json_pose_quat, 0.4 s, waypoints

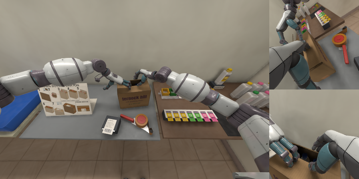R 718 -23 1029, 5 51 -86, 93 28 22, 49, tips 21 27 153, 33 94 154, 9 99 154. L 651 143 996, 5 11 -99, -14 98 10, 119, tips 21 44 130, 30 -159 130, 6 -160 132. Base. Head 0 46. Camera 129 0 1534, 70 0 -72, 0 -100 0
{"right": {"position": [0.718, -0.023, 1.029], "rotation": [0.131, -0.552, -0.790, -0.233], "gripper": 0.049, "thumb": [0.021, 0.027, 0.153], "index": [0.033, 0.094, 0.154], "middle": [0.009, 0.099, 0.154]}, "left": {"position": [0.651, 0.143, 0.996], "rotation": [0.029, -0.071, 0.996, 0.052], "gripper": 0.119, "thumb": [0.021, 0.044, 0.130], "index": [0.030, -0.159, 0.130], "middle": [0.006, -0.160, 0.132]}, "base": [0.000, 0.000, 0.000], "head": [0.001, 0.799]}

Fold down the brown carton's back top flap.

{"right": {"position": [0.710, -0.024, 1.002], "rotation": [0.184, -0.568, -0.782, -0.181], "gripper": 0.038, "index": [0.034, 0.088, 0.155], "middle": [0.009, 0.083, 0.154]}, "left": {"position": [0.649, 0.144, 0.989], "rotation": [0.022, -0.066, 0.995, 0.070], "middle": [0.008, -0.156, 0.135]}, "head": [0.004, 0.800]}
